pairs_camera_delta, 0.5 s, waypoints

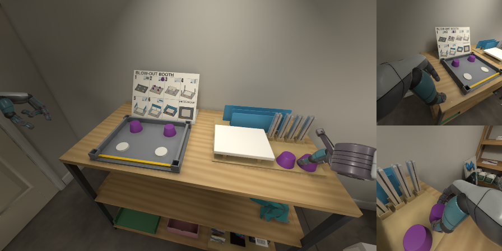R 520 146 629, -13 40 91, 97 -16 21, 55, tips 22 19 153, 30 94 154, 5 96 155. L -619 -20 610, 54 78 32, -34 55 -76, 25, tips 21 -26 154, 22 -90 155, 9 -54 93. Base. Head -9 36. Camera 532, 0 -81 -59

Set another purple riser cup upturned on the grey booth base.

R: position x=+0 y=+0 z=+0 grip=-17 thumb thumb_x=+0 thumb_y=+9 thumb_z=-1 index index_x=+0 index_y=-5 index_z=-1 middle middle_x=+1 middle_y=-3 middle_z=-1 | L: grip=+1 thumb thumb_x=+0 thumb_y=+0 thumb_z=+0 index index_x=+0 index_y=+0 index_z=+0 middle middle_x=-1 middle_y=+0 middle_z=+0 | base forward=+0 left=+0 turn_left=+0.0 | head pan=-0.1 tilt=+0.0
